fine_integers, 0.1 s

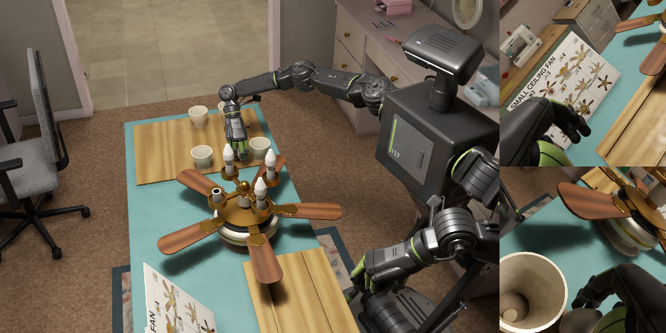R 350 -578 60, -1 1 -100, 20 98 0, 27, tips 15 25 124, 24 67 126, 7 67 125, -10 40 65, -21 39 59. L 433 346 368, 0 -1 -100, -82 57 0, 48, tips 15 -15 124, 24 -78 125, 6 -79 126, -9 -40 66, -22 -39 60. Base. Camera 916 843 1220, -30 -72 -63, -91 41 -4
34985,-57765,6026,-3198,-31171,-79,2734,1502,2483,12442,2390,6692,12560,653,6742,12542,-981,3998,6520,-2131,3900,5888,43296,34591,36759,14576,-27814,94,4849,1488,-1506,12380,2413,-7840,12550,610,-7870,12563,-950,-3968,6606,-2169,-3861,5955,0,0,0

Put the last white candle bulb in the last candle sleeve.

34996,-57749,6410,-3194,-31170,-80,1140,1700,4792,11775,2197,5539,12268,554,5820,12173,-982,3999,6276,-2073,3900,5645,43315,34574,36757,14574,-27813,107,4860,1469,-1433,12386,2415,-7824,12548,613,-7933,12560,-950,-3968,6613,-2140,-3892,5881,-10,-6,3
